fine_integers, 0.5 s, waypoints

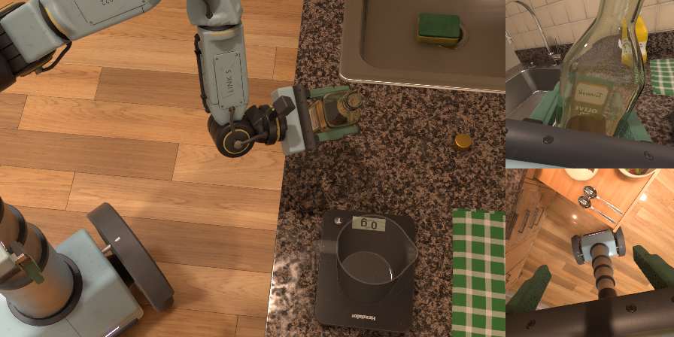R 422 3 422, 0 0 -100, 0 -100 0, 110. L 385 629 172, 37 91 -17, 81 -41 -43, 62. Camera 860 122 1314, -38 24 -89, 61 79 -5
42190,302,42178,31416,3,-4,11000,38532,62931,17244,-17457,-6744,-10823,6151

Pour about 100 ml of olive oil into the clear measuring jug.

42129,255,42222,31422,3,-5,11000,42533,61657,17431,-19025,-2803,-8882,5167
